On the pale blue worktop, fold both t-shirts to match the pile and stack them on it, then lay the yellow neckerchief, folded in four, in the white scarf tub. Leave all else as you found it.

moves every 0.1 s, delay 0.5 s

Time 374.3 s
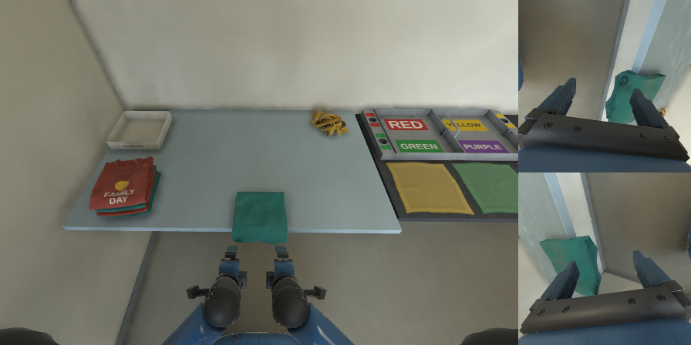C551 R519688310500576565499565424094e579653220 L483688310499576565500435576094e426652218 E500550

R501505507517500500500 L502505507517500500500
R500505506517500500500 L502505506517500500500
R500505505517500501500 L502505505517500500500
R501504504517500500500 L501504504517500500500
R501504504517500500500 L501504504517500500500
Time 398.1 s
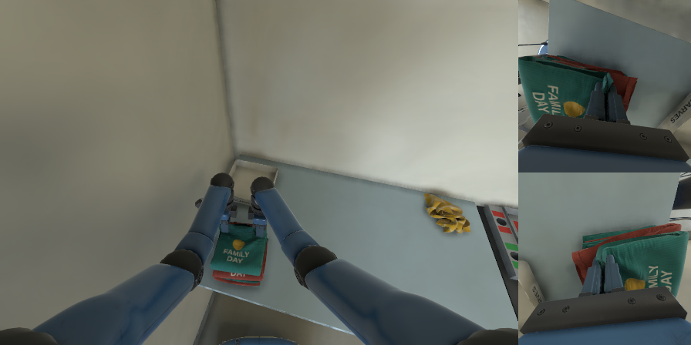C551 R504717349497597477488477403010e535639291 L470717353497597477512523597010e458642290 E500550

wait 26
R500499499 L500499499
R500499498 L500499498
R500499497 L500499497
R499499497
R499499497 L500499498
R500499498500500500510 L500499497500500500510
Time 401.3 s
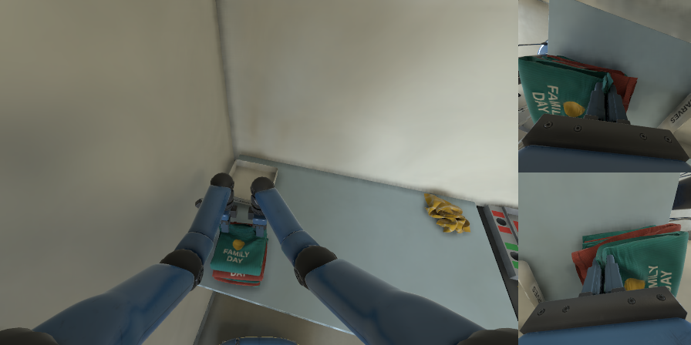C551 R504717349497597477488477403010e535639291 L470717353497597477512523597010e458642290 E500550

R500499499 L500499498
R500498499500500500511 L500498499500500500511
R500497500 L500497500
R500497500500500500510 L500497500500500500510
L500497500
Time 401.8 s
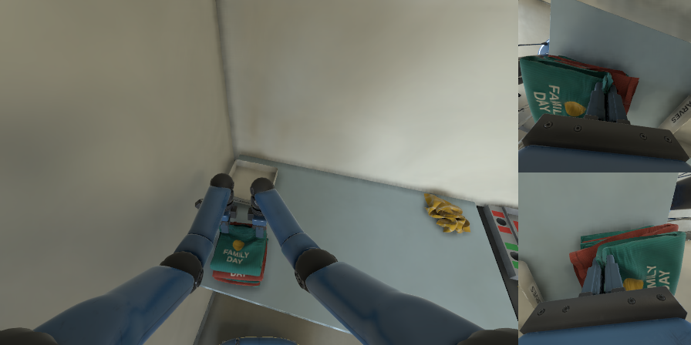C551 R504717348497597477488477403010e535640289 L470717352497597478512523597010e458643289 E500550

R500498500 L500498500
hold
R500499501500500500506 L500499501500500500506
R501499505502500500500 L500498505502500500500
R502497510504500500500 L501497510504500499503
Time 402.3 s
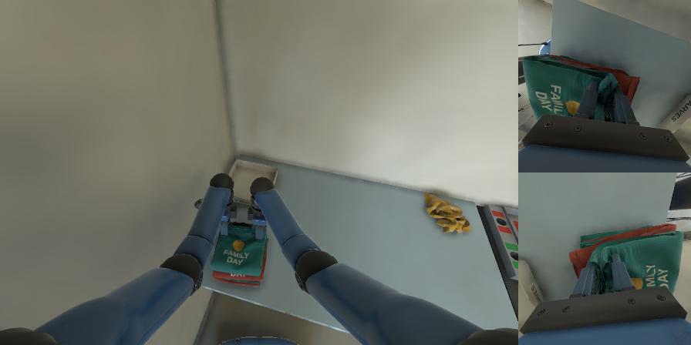C551 R504716347497597478487478403031e536641289 L470716352497597478512522597031e458644287 E500550

R502497514505500499500 L502497515505500499500
R502497519506500499500 L503497519506500499500
R503497521506500499500 L503497520506500499500
R503496521506500499503 L503496520506500499500
R503495520506500500500 L502496520505500500500
